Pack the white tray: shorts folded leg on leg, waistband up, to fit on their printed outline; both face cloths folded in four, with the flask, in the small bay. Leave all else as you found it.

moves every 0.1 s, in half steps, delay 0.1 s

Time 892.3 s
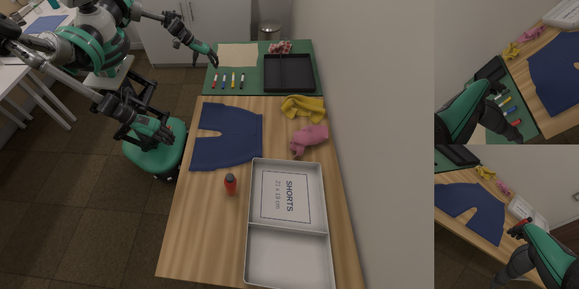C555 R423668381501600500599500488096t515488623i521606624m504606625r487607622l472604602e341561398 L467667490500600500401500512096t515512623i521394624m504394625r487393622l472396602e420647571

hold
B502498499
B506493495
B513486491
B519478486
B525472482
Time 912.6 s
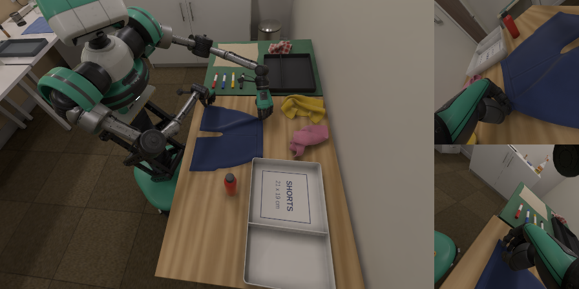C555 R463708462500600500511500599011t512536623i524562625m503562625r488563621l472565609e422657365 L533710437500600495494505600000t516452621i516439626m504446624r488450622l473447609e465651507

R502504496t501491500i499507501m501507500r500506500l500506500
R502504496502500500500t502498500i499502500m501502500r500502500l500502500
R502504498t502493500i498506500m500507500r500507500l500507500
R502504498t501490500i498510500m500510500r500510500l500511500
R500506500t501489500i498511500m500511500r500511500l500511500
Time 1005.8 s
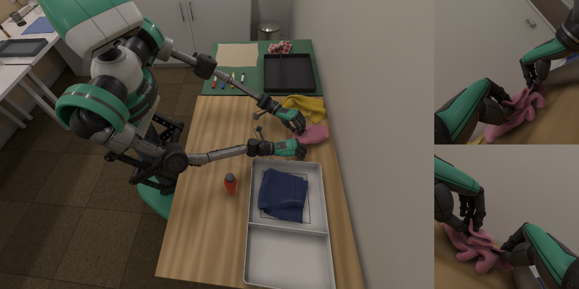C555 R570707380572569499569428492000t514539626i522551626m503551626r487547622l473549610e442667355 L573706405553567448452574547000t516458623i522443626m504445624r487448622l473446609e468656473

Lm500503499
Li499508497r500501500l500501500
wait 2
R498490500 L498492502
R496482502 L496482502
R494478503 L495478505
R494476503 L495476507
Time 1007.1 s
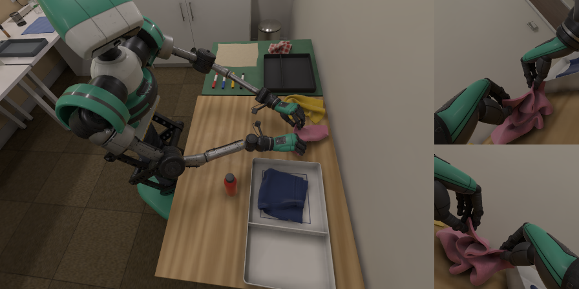C555 R568699381572569499569428492000t514539626i522551626m503551626r487547622l473549610e438670353 L571698407553567448452574547000t516458623i522443625m504445624r487449622l473447609e467656483

R490474501 L491474511
R490472503 L490474513500498500500
R490472503500500502500 L490474513502498502500
R488472503498498504500 L490474515502498502500
R486472504 L490470515502496502500
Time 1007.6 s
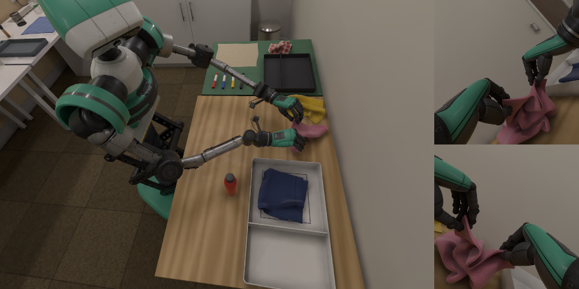C555 R566692381571571499570429492000t514539626i522551626m503551626r487547622l473549610e436671349 L569691411553568450451573547000t516458623i522443625m504445624r487449622l473447609e465654491

R486472504498496504500 L486472516502496504500
R486470504498496504500 L486470518502494504500
R486468502498496504500 L486472520502494504500
R484468504499496506500 L484472520504494503500
R482468504499496506500 L484470522504494503500
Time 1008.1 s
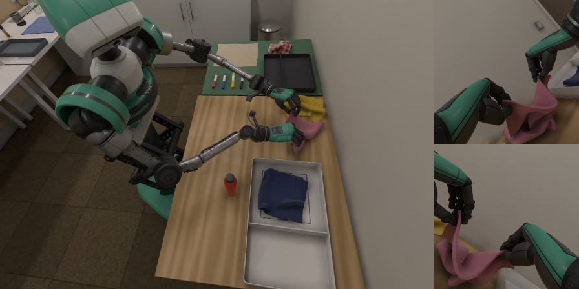C555 R561683382568574501574433496000t514539626i522551626m503551626r487547622l473549610e435670342 L565683416554571454446570546000t515458623i522443625m504445624r487449622l473447609e462652502

R482468504499496506500 L483470522505492505500
R482468504497496506500 L483468522503492506500
R480468502497496506500 L483466522503492506500
R480466504497496508500 L483468524505492505500
R482468502497496508500 L483470524505492505500
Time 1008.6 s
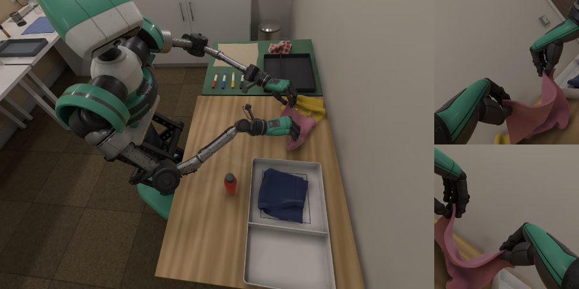C555 R556675383563578501578437500000t514539626i522551626m503551626r487547622l473549610e436668337 L561675423553575461439566544000t515458623i522443625m504445624r487449622l473447609e458648510

R488478503 L488480516502494504500
hold
hold
hold
hold
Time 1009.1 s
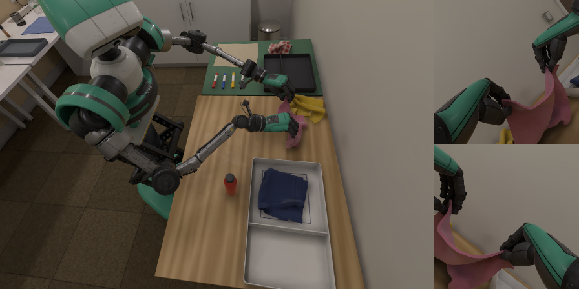C555 R555673384561579501579439501000t514539626i522551626m503551626r487547622l473549610e436667335 L559673425553577463437564543000t515458623i522443625m504445625r487449622l473447609e457647512

hold
hold
hold
hold
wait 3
R492482503500498504500 L495482509502498502500
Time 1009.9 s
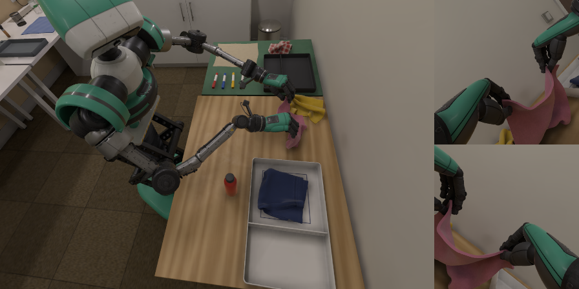C555 R555673384561579501579439501000t514539626i522551626m503551626r487547622l473549610e436667335 L559673425553576463437564543000t515458623i522443625m504445625r487449622l473447609e457647512

R487464506501498506500e510484487 L488466520504496503500
R485454508499498506500e514480486 L485456524505494505500
R483458508499498506500 L483460522505496507500
R481460508499498506500 L484460520505496505500
R481462506499498508500 L482462520505496505500
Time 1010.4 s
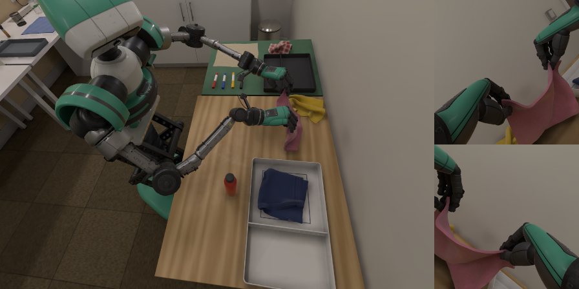C555 R552665385558582502581442503000t514539626i522551626m503551626r487547622l473549610e439664333 L556665429551579467433561543000t515458623i522443625m504445624r487449622l473447609e456641517

R481462506 L480462520503496506500
R479464509501498506500 L480464518503496506500
R477466509501498506500 L480466517505496505500
R477466507499498506500 L478466517505496505500
R477468507499498506500 L476468515503496506500
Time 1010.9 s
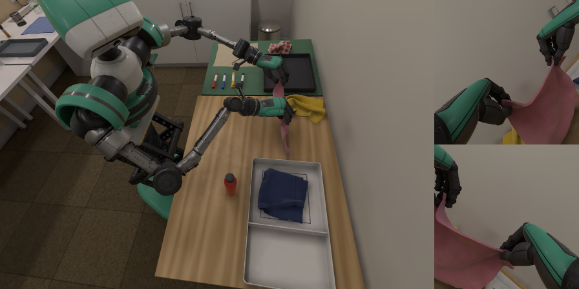C555 R546655388553585503584447504000t514539626i522551626m503551626r487547622l473549610e441661332 L552655435549583472429556542000t515458623i522444625m504445624r487449622l473447609e454634522

R475470509501498506500 L476470515503496506500
R473470507501500506500 L475472513503496506500
R473472507499500506500 L473472513503496506500
R471474508498498504500 L471474513505496505500
R471476508500498504500 L471476511505496505500
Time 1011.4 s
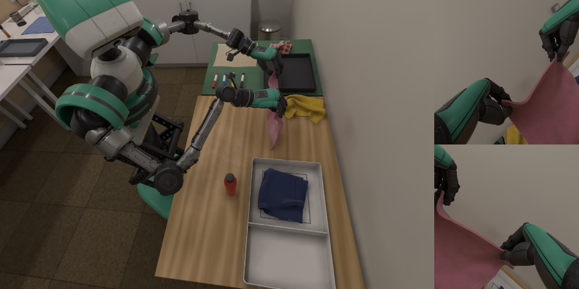C555 R538647390548587503587451505000t514539626i522551626m503551626r487547622l473549610e443659332 L544647439545586476424551540000t515458623i522444625m504445624r487449622l473447609e450628527

R468476506500498504500e505490493 L469476512503498506500
R467474508498498504500 L467474512503498506500
R465476508498498504500 L467476512503496506500
R465478508501498506500 L465478510503496506500e484476514
R465480508 L463480510502498504500
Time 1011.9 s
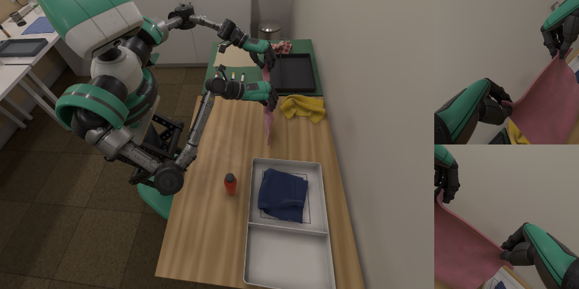C555 R530641392545589504589454507000t514539626i522551626m503551626r487547622l473549610e444657331 L536641442542589480420546539000t515458623i522444625m504445624r487449622l473447609e446623531

R463480506498498504500 L463480510502498504500
R461482507 L461482509503498506500
R463484506498500504500 L463484506503498506500
R476490505 L476490505502498504500
hold
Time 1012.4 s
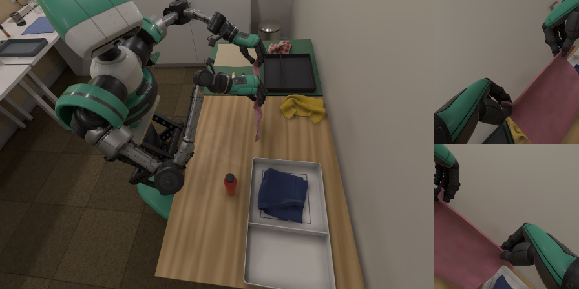C555 R520636394543590504590457508000t514539626i522551626m503551626r487547622l473549610e445656331 L526636445539590482418543538000t515458623i522444625m504445624r487449622l473447609e441619534

L500500500
hold
hold
hold
R498498500
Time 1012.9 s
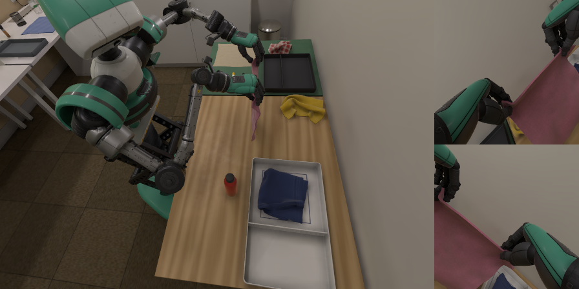C555 R520636394542591504590458508000t514539626i522551626m503551626r487547622l473549610e445656331 L526636445539591483418542538000t515458623i522444625m504445624r487449622l473447609e441619534

hold
hold
hold
hold
hold
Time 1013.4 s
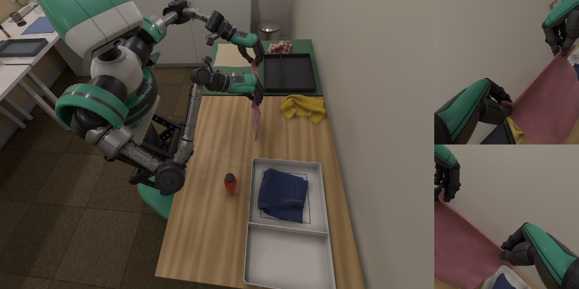C555 R519636394542591504590458508000t514539626i522551626m503551626r487547622l473549610e445656331 L526636445539591483418542538000t515458623i522444625m504445624r487449622l473447609e441619534

hold
hold
hold
hold
hold
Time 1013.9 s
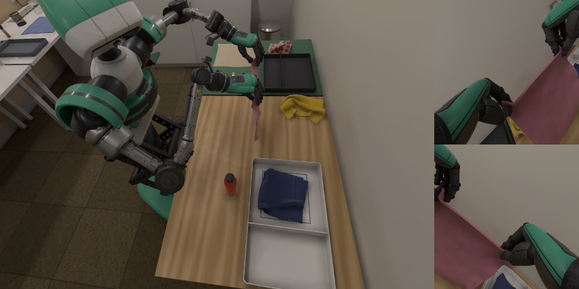C555 R519636394542591504590458508000t514539626i522551626m503551626r487547622l473549610e445656331 L526636445539591483418542538000t515458623i522444625m504445624r487449622l473447609e441619534

hold
hold
hold
hold
hold
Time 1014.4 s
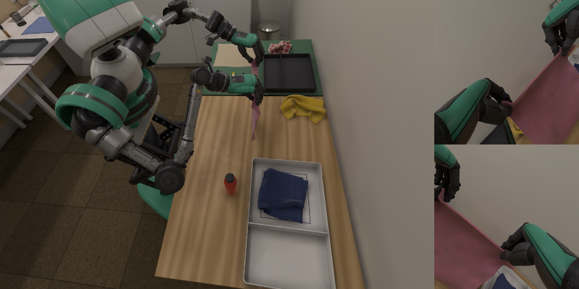C555 R519636394542591504590458508000t514539626i522551626m503551626r487547622l473549610e445656331 L526636445539591483418542538000t515458623i522444625m504445624r487449622l473447609e441619534

hold
hold
hold
hold
hold
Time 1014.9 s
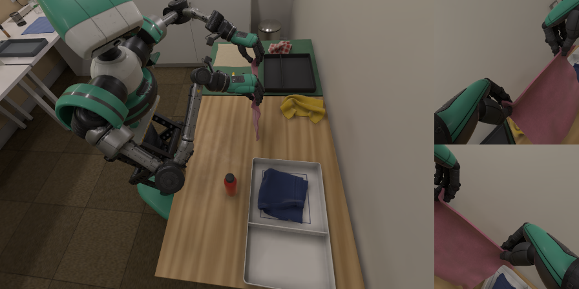C555 R519636394542591504590458508000t514539626i522551626m503551626r487547622l473549610e445656331 L526636445539591483418542538000t515458623i522444625m504445624r487449622l473447609e441619534

hold
hold
hold
hold
hold
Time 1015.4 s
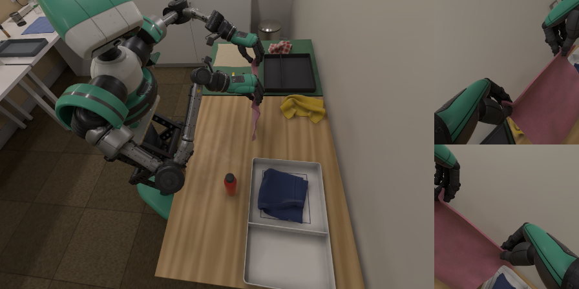C555 R519636394542591504590458508000t514539626i522551626m503551626r487547622l473549610e445656331 L526636445539591483418542538000t515458623i522444625m504445624r487449622l473447609e441619534

hold
hold
hold
hold
hold
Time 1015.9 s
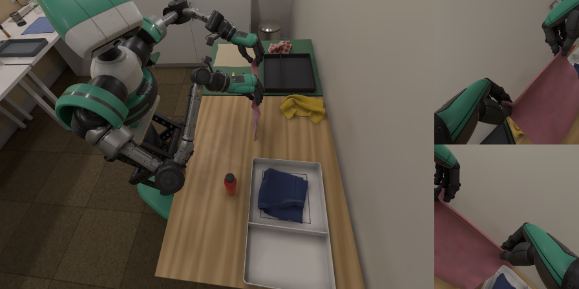C555 R519636394542591504590458508000t514539626i522551626m503551626r487547622l473549610e445656331 L526636445539591483418542538000t515458623i522444625m504445624r487449622l473447609e441619534

hold
hold
hold
hold
hold
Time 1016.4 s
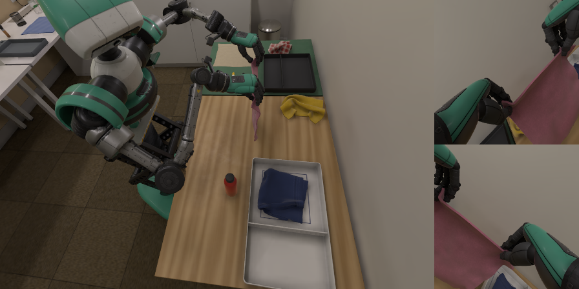C555 R519636394542591504590458508000t514539626i522551626m503551626r487547622l473549610e445656331 L526636445539591483418542538000t515458623i522444625m504445624r487449622l473447609e441619534

hold
R475500507501496508500 L474508505503500508500
R449500512500494516500 L449516510508502517500
R439500515498494518500 L439518513509502521500
R443502515496496517500 L443518513508502519500
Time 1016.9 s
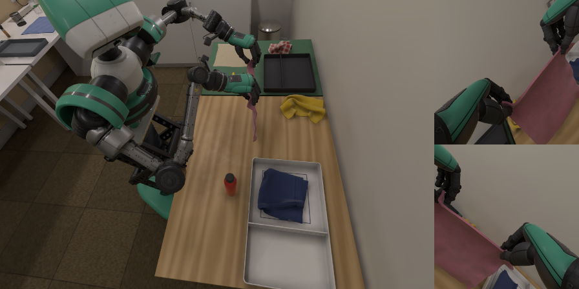C555 R514636395537593505592463510000t514539626i522551626m503551626r487547622l473549610e445656332 L520638446533593485416536540000t515458623i521444625m504446624r487449622l473447609e439618535

R449504514496496517500 L449520512508502517500
R455506513498496516500 L455522509508502517500
R461508511498496514500 L461520509508502517500
R465508510498496514500 L464520506506502515500
R469508510497498512500 L471520508505502511500
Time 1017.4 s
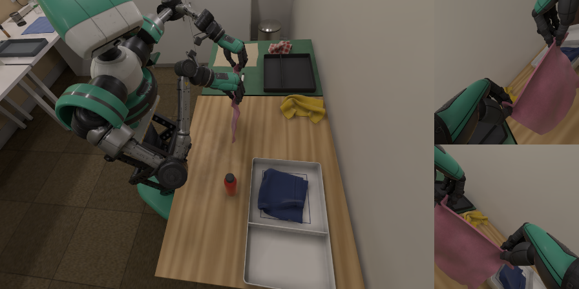C555 R500638399522597503596477515000t514539626i522551626m503551626r487547622l473549610e447657336 L506644449516598492412518543000t515458623i521444625m504446624r487449622l473447609e433615538

R477508507497498510500 L475520507505502509500
R485510506499498508500 L482520504503502508500
R491512505499498508500 L490520503503500506500
R496514502499500506500 L496522502502500504500
R500516502498500504500 L500522502
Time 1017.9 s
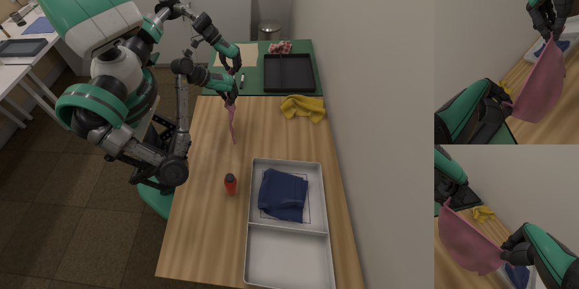C555 R495641401514599502598486517000t514539626i522551626m503551626r487547622l473549610e447658338 L501650451510599495411511545000t515458623i521444625m504446624r487449622l473447609e431615538

R502518502500500504500 L502520502500500502500
R502522502500500504500 L500520502
R502524500 L500520502
R502524500498500502500 L502522500
R506524499 L508522499502500502500
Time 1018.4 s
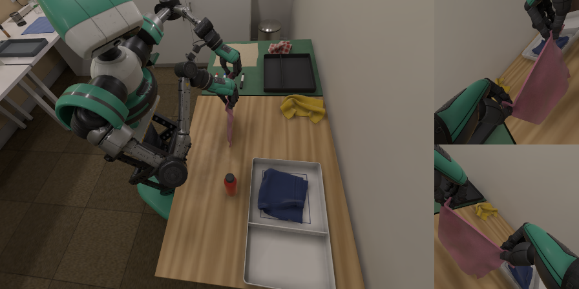C555 R495647401511599502598489517000t514539626i522551626m503551626r487547622l473549610e444660337 L501656451508600495411510545000t515458623i521444625m504446624r487449622l473447609e431615538

R514526498500500502500e493504489 L514524498
R524526497500502502500 L522526499
R532526496500502502500 L530526496
R540528495500502502500 L536526496
R544530495500502502500 L540526495
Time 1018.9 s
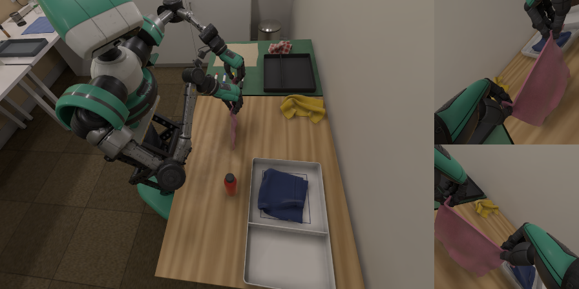C555 R500653401509600501598491516000t514539626i522551626m503551626r487547622l473549610e443661336 L506662451507600496411508545000t515458623i521444625m504446624r487449622l473447609e435618537

R546530497500502502500 L544526497500500502500
R548530496500502500500 L546526497
R546528495500502500500 L544526497e526514485
R544528495500502500500 L540524495
R540526495500502500500 L538522496
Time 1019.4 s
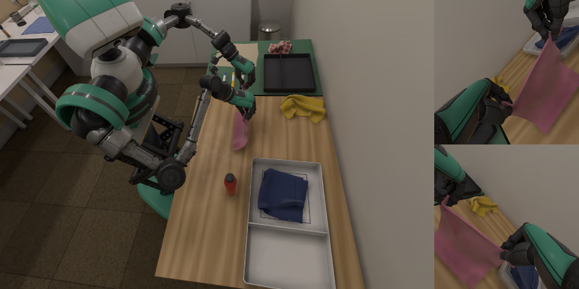C555 R513662399507600501599493514000t514539626i522551626m503551626r487547622l473549610e443661337 L518670450506600497411507545000t515458623i521444625m504446624r487449622l473447609e444625532

R538528496500502502500 L536526496500498500500
R540528495500504502500 L538524496500498502500
R540528495 L538522496502498502500
R540526495500502500500 L536522496502496502500
R538526496500502502500 L536522496
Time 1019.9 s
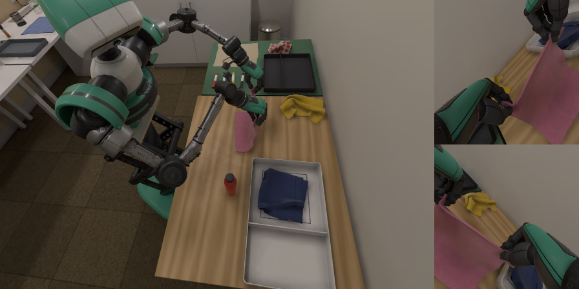C555 R524670398505600501599495512000t514539626i522551626m503551626r487547622l473549610e445660339 L528677448504600498410505544000t515458623i521444625m504446624r487449622l473447609e450630526

R538526496 L536522496500498500500
R536526496500502500500 L534522496500498500500
R534526496500502500500 L532522496
R534526496 L532520498500498500500
R532526496 L530520496
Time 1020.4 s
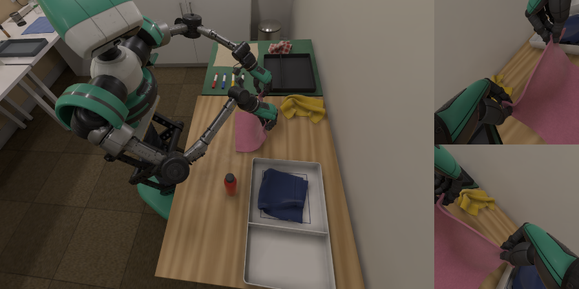C555 R533677397503600500599497510000t514539626i522551626m503551626r487547622l473549610e447659342 L537683447503600498409504542000t515458623i521444625m504446624r487449622l473447609e456634521

R530526496 L528520497
R528524497 L526520497
R526524495 L524520497
R526524495 L522520497
R524522497 L520518498
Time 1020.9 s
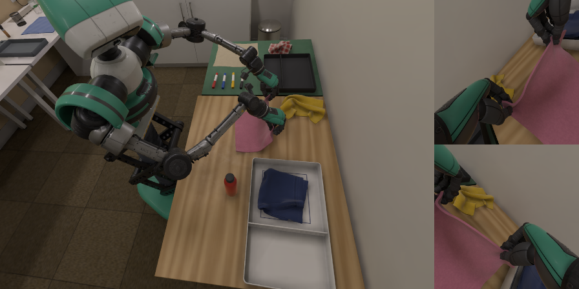C555 R541684396503600501599497510000t514539626i522551626m503551626r487547622l473549610e448658344 L544688447503600498409504542000t515458623i521444625m504446624r487449622l473447609e458636517

R514514498 L514512498
hold
hold
hold
hold
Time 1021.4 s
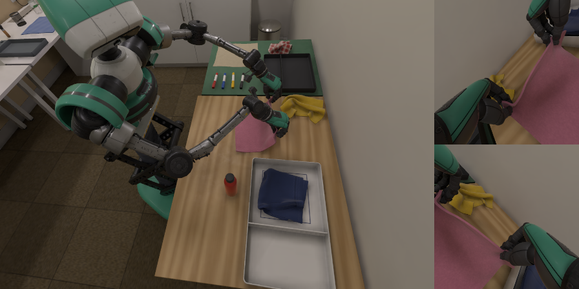C555 R544687396504600501599496510000t514539626i522551626m503551626r487547622l473549610e449658346 L547691446503600498409504542000t515458623i521444625m504446624r487449622l473447609e460637515

hold
hold
R490498501500500496500 L488498501500500496500e493492513
R480498504501502492500 L478498505497500492500
R474500505501502490500 L474498505495500491500
R472500505501500490500e477516479 L472498505495500491500
